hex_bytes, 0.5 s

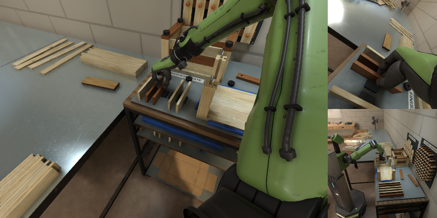R -9 412 526, 0 100 2, -91 -1 42, 8, tips 15 33 125, 24 55 126, 6 56 124, -10 40 66. Base. Head -35 47. Camera 1316, 0 73 68, 100 0 0

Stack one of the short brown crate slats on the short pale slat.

800800800800800800FFF80B8967D17F67DA7E48007BE7EC8007FE7BB800800800800800
